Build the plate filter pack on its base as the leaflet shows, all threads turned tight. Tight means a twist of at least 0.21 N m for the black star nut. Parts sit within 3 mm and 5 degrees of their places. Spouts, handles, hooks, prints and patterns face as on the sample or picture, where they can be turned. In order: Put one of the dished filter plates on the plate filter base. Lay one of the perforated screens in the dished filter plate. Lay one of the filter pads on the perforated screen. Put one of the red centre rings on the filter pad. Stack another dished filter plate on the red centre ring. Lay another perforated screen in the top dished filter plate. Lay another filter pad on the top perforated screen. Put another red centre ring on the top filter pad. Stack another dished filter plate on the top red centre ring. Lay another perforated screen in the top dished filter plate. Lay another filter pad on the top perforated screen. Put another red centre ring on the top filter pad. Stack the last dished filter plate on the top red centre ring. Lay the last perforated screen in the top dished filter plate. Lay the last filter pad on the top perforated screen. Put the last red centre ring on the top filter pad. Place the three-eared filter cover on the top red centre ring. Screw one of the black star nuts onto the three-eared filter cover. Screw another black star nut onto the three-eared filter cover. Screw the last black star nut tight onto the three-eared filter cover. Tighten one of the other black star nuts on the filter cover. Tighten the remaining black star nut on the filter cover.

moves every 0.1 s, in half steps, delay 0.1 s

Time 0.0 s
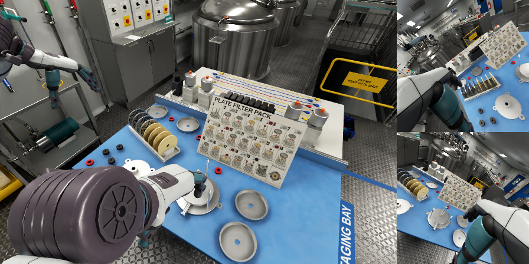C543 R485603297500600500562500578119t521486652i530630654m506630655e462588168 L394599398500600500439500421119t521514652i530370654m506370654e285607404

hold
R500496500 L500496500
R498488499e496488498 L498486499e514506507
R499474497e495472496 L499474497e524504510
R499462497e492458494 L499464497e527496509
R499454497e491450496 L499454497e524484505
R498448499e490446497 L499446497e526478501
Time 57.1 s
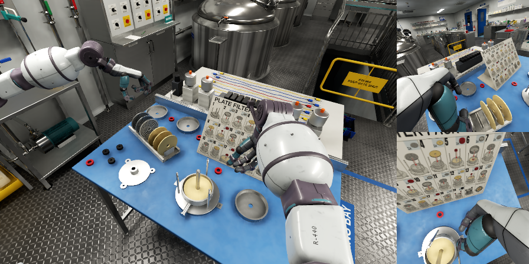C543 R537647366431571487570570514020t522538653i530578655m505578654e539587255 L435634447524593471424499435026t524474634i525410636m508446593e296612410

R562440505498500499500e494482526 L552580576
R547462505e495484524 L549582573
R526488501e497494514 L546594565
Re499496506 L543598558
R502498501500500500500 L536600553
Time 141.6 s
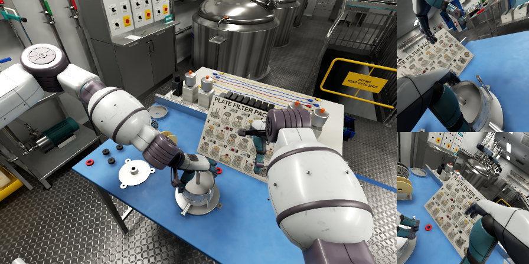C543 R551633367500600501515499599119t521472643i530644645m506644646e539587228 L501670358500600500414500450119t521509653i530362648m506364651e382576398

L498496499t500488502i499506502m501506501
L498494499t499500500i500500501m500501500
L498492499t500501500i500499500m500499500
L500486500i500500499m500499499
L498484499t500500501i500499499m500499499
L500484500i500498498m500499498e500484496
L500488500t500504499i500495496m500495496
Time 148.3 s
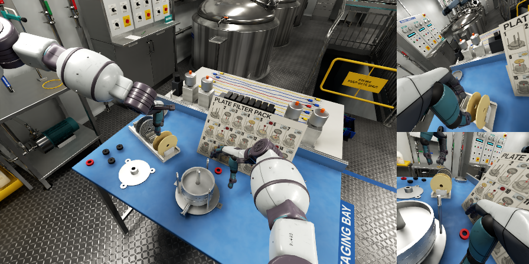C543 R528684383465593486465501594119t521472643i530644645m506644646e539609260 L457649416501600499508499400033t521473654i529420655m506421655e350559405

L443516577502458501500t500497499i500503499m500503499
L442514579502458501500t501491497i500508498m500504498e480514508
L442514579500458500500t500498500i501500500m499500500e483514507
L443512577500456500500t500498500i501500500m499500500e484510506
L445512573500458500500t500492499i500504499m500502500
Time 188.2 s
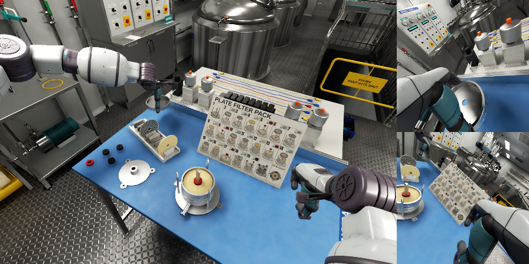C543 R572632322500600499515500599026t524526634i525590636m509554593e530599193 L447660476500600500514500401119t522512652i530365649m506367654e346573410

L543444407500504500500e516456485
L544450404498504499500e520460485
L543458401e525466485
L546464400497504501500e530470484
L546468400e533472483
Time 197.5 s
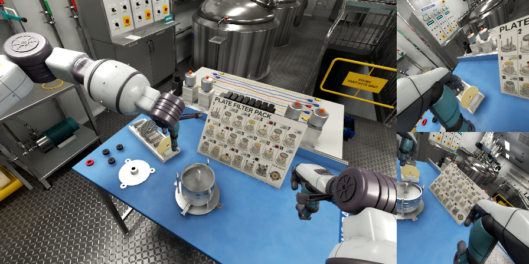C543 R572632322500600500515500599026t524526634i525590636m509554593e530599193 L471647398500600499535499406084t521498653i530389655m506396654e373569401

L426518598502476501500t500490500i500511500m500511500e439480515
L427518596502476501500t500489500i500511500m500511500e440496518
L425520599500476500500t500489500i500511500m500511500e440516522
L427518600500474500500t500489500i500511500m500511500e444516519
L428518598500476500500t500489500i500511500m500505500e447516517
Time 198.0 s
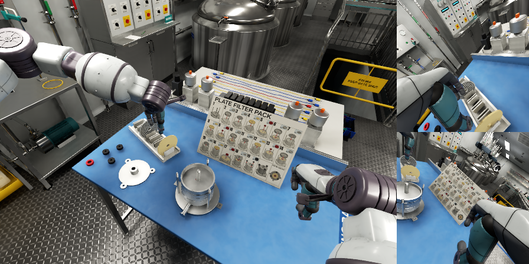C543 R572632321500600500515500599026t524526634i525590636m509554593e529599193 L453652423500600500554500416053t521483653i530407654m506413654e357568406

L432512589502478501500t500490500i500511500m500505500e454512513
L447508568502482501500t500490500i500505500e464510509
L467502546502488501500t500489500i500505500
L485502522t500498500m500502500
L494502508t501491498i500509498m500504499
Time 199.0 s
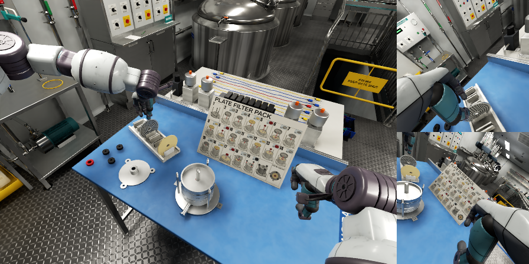C543 R572632322500600500515500599026t524526634i525590636m509554593e530599193 L437655443500600500569500428019t522463653i530424654m506423654e346571409

L500510500
L499524502500498500500
L497540501
L499546502
L499540502e505516503
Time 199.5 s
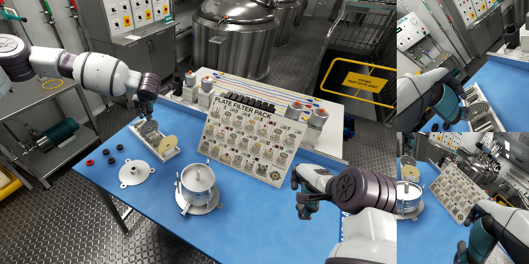C543 R572632321500600500515500599026t524526634i525590636m509554593e530599193 L437659444500600500569500428019t522462653i530422654m505422654e347574410

L499530502e506508501
L500518500
hold
hold
hold
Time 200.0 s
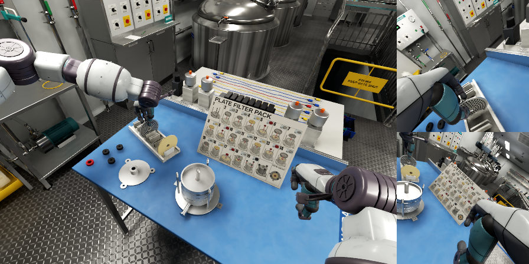C543 R572632322500600500515500599026t524526634i525590636m509554593e530599193 L437666444500600500569500428019t522462653i530422654m505422654e348577410

L502500496
L504500495
L504500495
hold
hold
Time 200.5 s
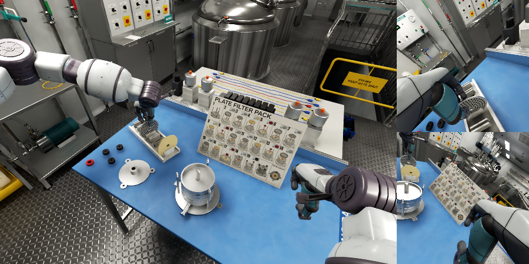C543 R572632322500600500515500599026t524526634i525590636m509554593e530599193 L437666443500600500569500428019t522462653i530422654m505422654e348577410

hold
Lt500498500i500502500m500503500
Lt500496500i500504500m500504500
Lm500505500
Lt500497500i500504500m500505500
Lt500497500i500504500m500505500
Lt500497500i500504500m500505500
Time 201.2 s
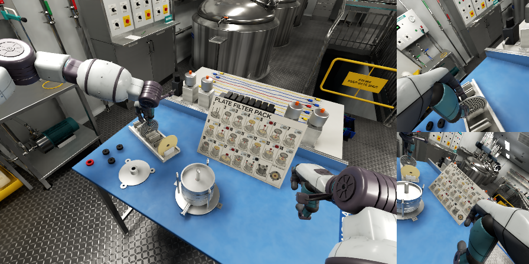C543 R572632322500600500515500599026t524526634i525590636m509554593e530599193 L437666443500600500569500428010t522458653i530426654m505428654e348577410

Lt499497500i500504500m500505500
Lt499497500i500504500m500505500
Lt500497500i500504500m500504500
Lt500501500i500505500m501500500
Lt500498499i500501499m501502499
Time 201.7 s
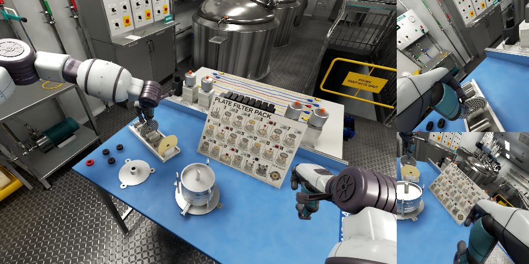C543 R572632322500600500515500599026t524526634i525590636m509554593e530599193 L437666443500600500569500428001t521455653i530432655m505434655e348577410

Lt501491497i500504498m500504498
Lt502483495i500507497m500506498
Lt502483494i500509496m500506497
L500490500
L500474500t501485495m501507497
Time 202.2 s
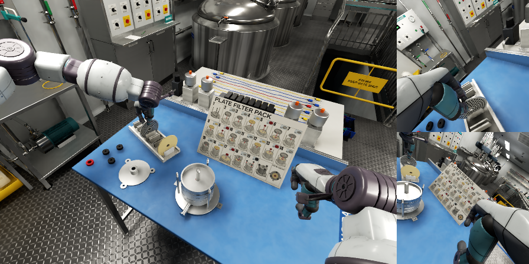C543 R572632322500600500515500599026t524526634i525590636m509554593e530599193 L437666443500600500569500428000t522452652i530434654m506434655e348577410

L500452500i499509497
L501438498
L503424493492500494500e480466495
L510414485479502483500e466466497
L519410474469504476500e458476500
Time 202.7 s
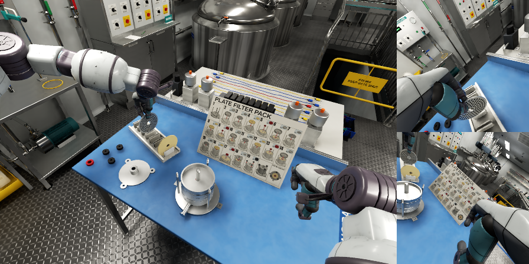C543 R572632322500600500515500599026t524526634i525590636m509554593e530599193 L438652442503600497569496428000t522452653i530434654m506435655e346572409

L529418463464506474500e464486500
L540428450462506473500
L550440438462506473500
L555456431464506474500
L560468427464506474500
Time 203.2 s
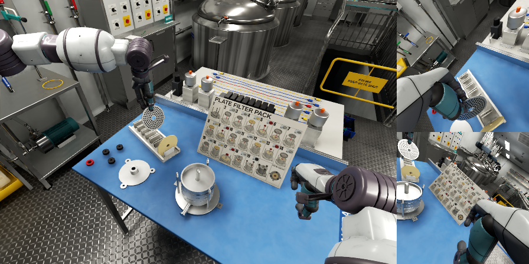C543 R572632322500600500515500599026t524526634i525590636m509554593e530599193 L448634429524591467561460432000t522452653i530434654m506435655e339568410

L561478425462506473500e504528506
L563486421460506472500e505534507
L563494421461504470500
L563504420463504471500
L563512420462504473500
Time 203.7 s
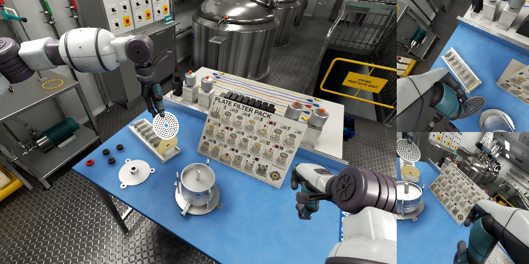C543 R572632322500600500515500599026t524526634i525590636m509554593e530599193 L464628409541569441545428447000t522453653i530434654m506435655e340576411

L565518420462506473500e516568508
L565526420460506472500e517572506
L563532420461506470500
L563540420463504471500
L563548421463504471500
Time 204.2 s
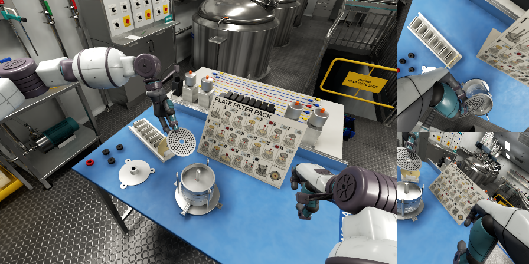C543 R572632322500600500515500599026t524526634i525590636m509554593e530599193 L480632389550537422523407471000t522453653i530434654m506435655e345592413

L558556426462504473500
L552562434464504474500
L540560449470504479500e518596486
L525548467480502486500
L512532484488500492500
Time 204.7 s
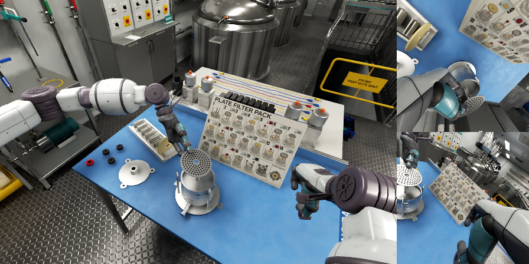C543 R572632322500600500515500599026t524526634i525590636m509554593e530599193 L493644373551504414503400497000t522453653i530434654m506435655e351618411

L504522491
L502516496
hold
hold
hold
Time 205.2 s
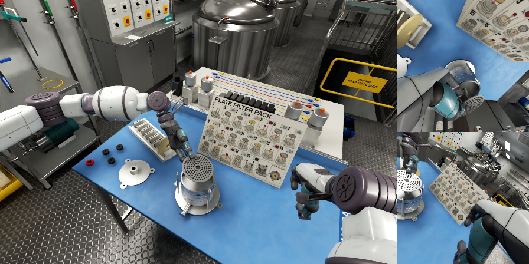C543 R572632322500600500515500599026t524526634i525590636m509554593e530599193 L494648372551500414501400500000t522453653i530434654m506435655e351624410

hold
L501510498
L502518496
L502524496
L500518500
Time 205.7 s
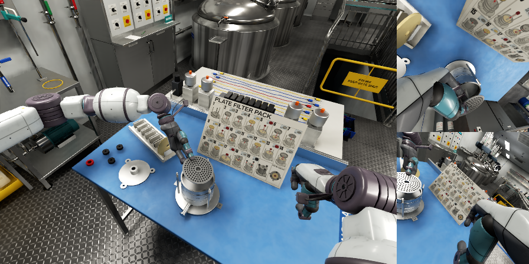C543 R572632322500600500515500599026t524526634i525590636m509554593e530599193 L494651371551500414501400500000t522453653i530434654m506435655e351625409

L500516500
L500514500
L500510500
Lt500484494
hold
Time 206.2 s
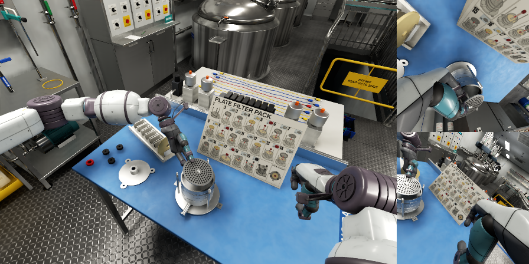C543 R572632322500600500515500599026t524526634i525590636m509554593e530599193 L494654371551500414501400500000t522453653i530434654m506436654e352627409

hold
L500502500505500503500
L501500498513500506500
L502496496522500510500
L503494495527500513500e519432507
L502496496532502517500
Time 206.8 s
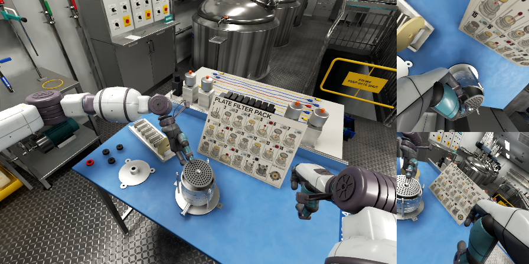C543 R572632322500600500515500599026t524526634i525590636m509554593e530599193 L495654371551512415506401490000t522453653i530434654m506436654e353622410

L502498496535502519500
L502504496535500519500
L502504496535500519500
L502506496534500521500
L502504496536500522500
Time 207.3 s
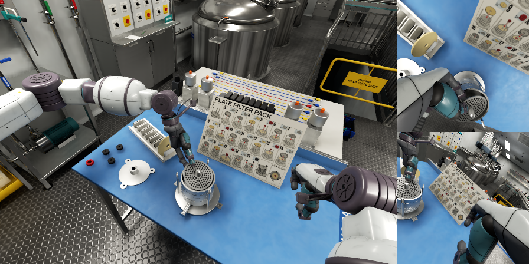C543 R572632322500600500515500599026t524526634i525590636m509554593e530599193 L495656370546544422521410462000t522452652i530434654m506436654e360604410

L504506495534500521500e549428481
R500500500 L504506495533500518500
L502508496526500515500
L504508497517500511500
L502508501508500506500t499485495
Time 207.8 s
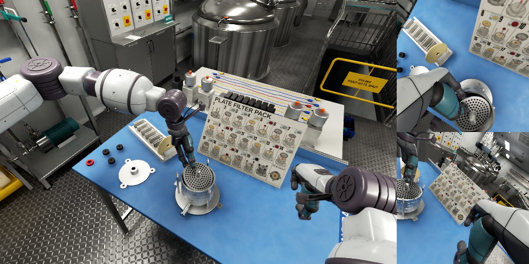C543 R571632321500600500515500599026t524526634i525590636m509554593e530599193 L495657370537568437534427441000t522452652i530433655m506436654e371588406

L502506501
hold
hold
L499508502t499492498i500505498m500502499
L498508504t501500500i500501500m500499500
L493506514500500500500t500501500i500499500
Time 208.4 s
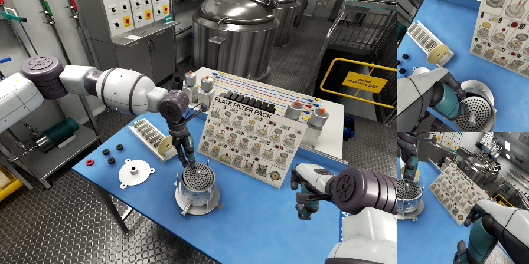C543 R571632321500600500515500599026t524526634i525590636m509554593e530599193 L495657370536570439535429439000t522453653i530433655m506436655e373586405

L486502524502500501500
L477488538506498505500t499499499i500499499m500498500
L471470546515494510500t500499499i500498500m500498500
L466458552523492516500t500505500i500493500m500493500e495438491
L460458554528490520500t500509501i500491501m500488500e503428486
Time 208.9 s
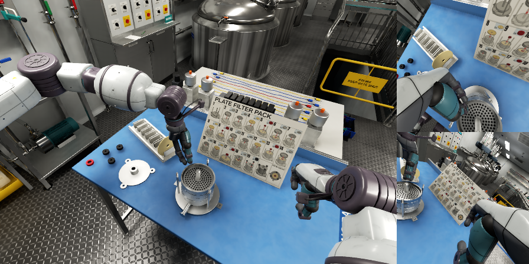C543 R572632322500600500515500599026t524526634i525590636m509554593e530599193 L491656377534575443539433436001t522455652i530431654m506434655e370584406

L457468561531490524500i500492500e506434483
L455478565533488525500t500504500e509442482
L453490569533490525500t500501500e513452482
L453494569533490525500e511458483
L453506566533490525500e517470484
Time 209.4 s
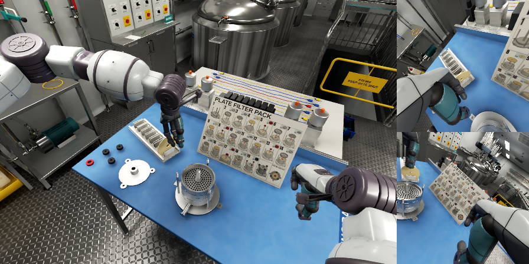C543 R572632322500600500515500599026t524526634i525590636m509554593e530599193 L480649394523592467555460427020t522463653i530422654m506422655e370568402

L453512564533488525500e521476484
L458522560531490524500e523484485
L462528555529490523500e527494486
L474532541523492518500e525504490
L484522528516494512500e525502490
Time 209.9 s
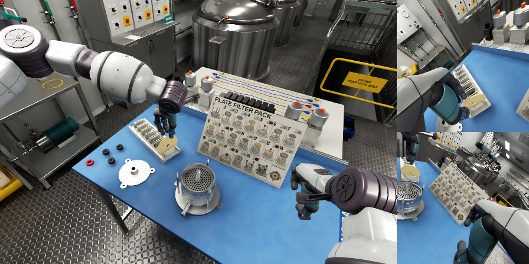C543 R571632321500600500515500599026t524526634i525590636m509554593e530599193 L467653410505600493567491426020t522463653i530422654m506422655e374563399

L490516511
L496506503
hold
hold
hold
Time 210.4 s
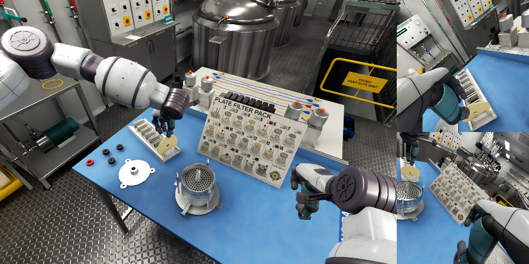C543 R571632322500600500515500599026t524526634i525590636m509554593e529599193 L465656414500600500569500428020t522463653i530422654m506422655e377564398

hold
hold
hold
L502500501
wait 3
L498516499
L498530499
L498540499
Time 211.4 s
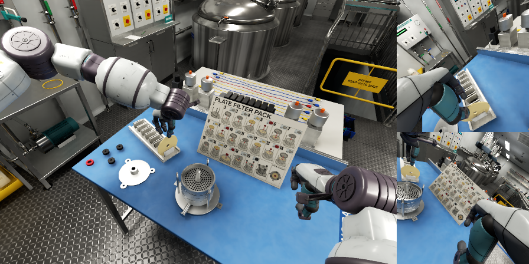C543 R572632322500600500515500599026t524526634i525590636m509554593e530599193 L465657414500600500569500428020t522463653i530422654m506422655e377564398

L500536500
L500532500
L500524500
L499512502
hold
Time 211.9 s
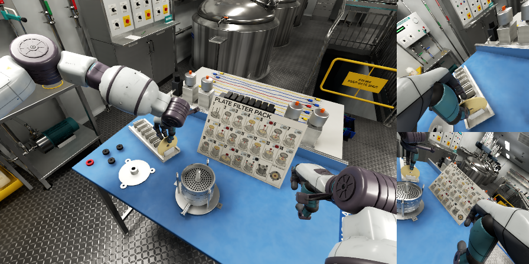C543 R572632322500600500515500599026t524526634i525590636m509554593e529599193 L465665414500600500569500427020t522463653i530422654m506422655e378569399

hold
hold
Lt500498500i500501500m500502500
Lt500495500i500504500m500505500
hold
Lt500495500i500504500m500505500
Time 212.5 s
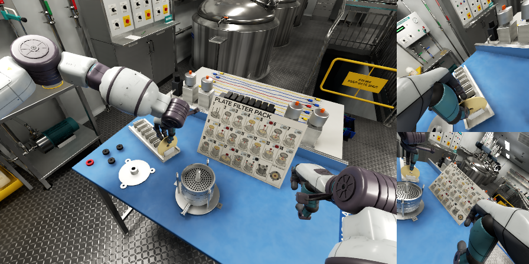C543 R572632322500600500515500599026t524526634i525590636m509554593e529599193 L465666414500600500569500428017t522461653i530423654m506424655e378570399

Lt500496500i500504500m500505500
Lt500496500i500504500m500505500
Lt500496500i500505500m500505500
Lt499496500i500505500m500505500
Lt499498500i500505500
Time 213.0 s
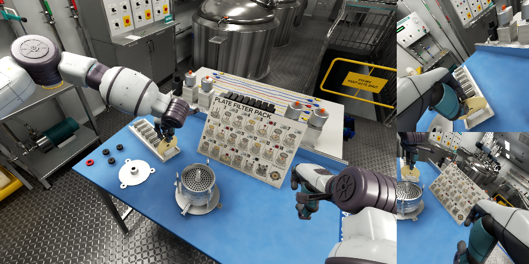C543 R572632322500600500515500599026t524526634i525590636m509554593e529599193 L465666414500600500569500428004t522455653i530430655m506431655e378570399

Li500502500m500501499
Lt501494498i500502499m500502498
Lt501489497i500504498m500503498
L500498500t501487496i500506497m500505498
L500482500e503484495
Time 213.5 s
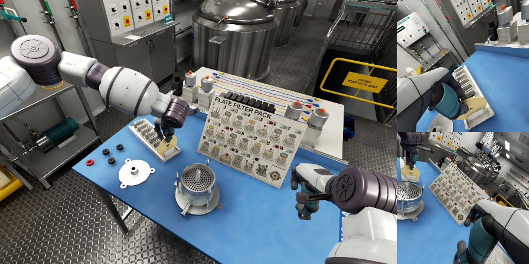C543 R572632322500600500515500599026t524526634i525590636m509554593e529599193 L465666414500600500569500427000t522453653i530432655m506433655e378570399

L501464498i499507497
L501444498498500499500m500506498
L502434496495500496500
L505430489484502488500
L512432479472504480500e448480515
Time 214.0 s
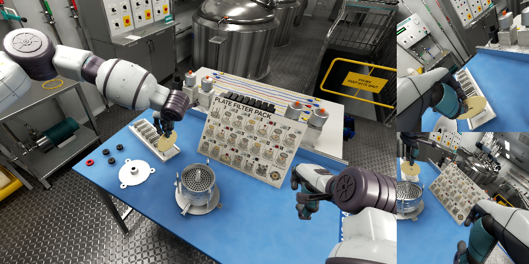C543 R572632321500600500515500599026t524526634i525590636m509554593e530599193 L465656414501600499569499428000t522453653i529433654m506434655e376564398

L517436475466506474500e444490519
L522440468464506474500e448500519
L525444461462506473500e453508519
L530448457462506473500
L531452455462506473500
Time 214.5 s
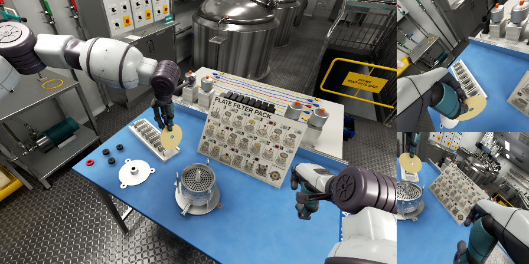C543 R571632322500600500515500599026t524526634i525590636m509554593e530599193 L470640406520594473562466429000t522453653i529432654m505434655e364562402

L534458452462506473500
L535464450462506473500
L538472445463506471500
L540482441463506471500e485548517
L540496440462506473500e488556516
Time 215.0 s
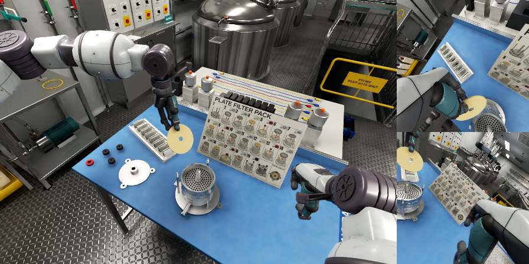C543 R571632322500600500515500599026t524526634i525590636m509554593e530599193 L480629392538574445547433442000t522453653i529432654m505434655e358570407

L542512440460506472500e494574517
L541534442460506472500e496594518
L537550451463506471500e492604516
L529566458463506471500e487612514
L522574468464506474500
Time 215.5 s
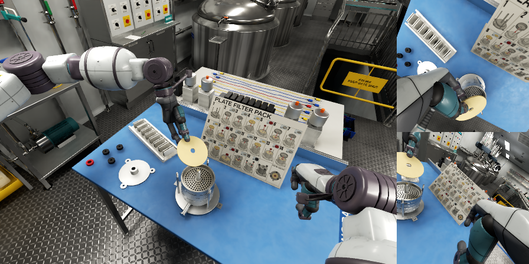C543 R572632322500600500515500599026t524526634i525590636m509554593e530599193 L490632377548544424526410465000t522453653i529432654m505434655e356588410

L516574477466504474500
L511560486476502482500
L504546491484502488500
L503526495
L502522496
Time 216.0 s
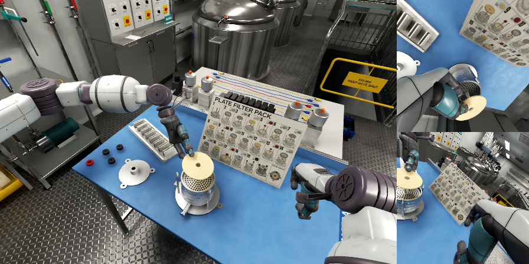C543 R572632322500600500515500599026t524526634i525590636m509554593e530599193 L494645372550515415508401487000t522453653i529432654m505434655e353612411

L501512498
hold
hold
hold
L500508500
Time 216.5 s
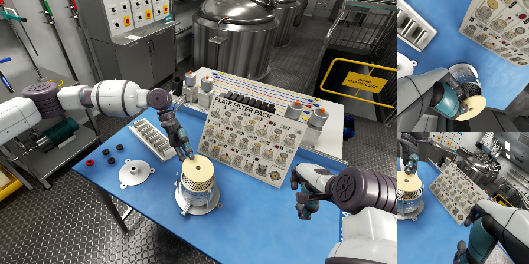C543 R572632322500600500515500599026t524526634i525590636m509554593e530599193 L494648371550514415507401488000t522453653i529432654m505434655e353614411

L502518501
L502524501
L502520501
L500516500
L500514500e500500500
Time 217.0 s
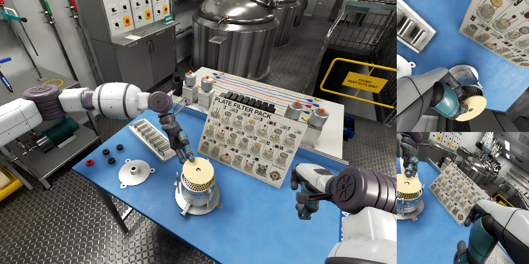C543 R572632322500600500515500599026t524526634i525590636m509554593e530599193 L495652371550514415507401488000t522453653i529432654m505434655e353617411

L500510500
hold
hold
L499492502
L497488501
L497494501
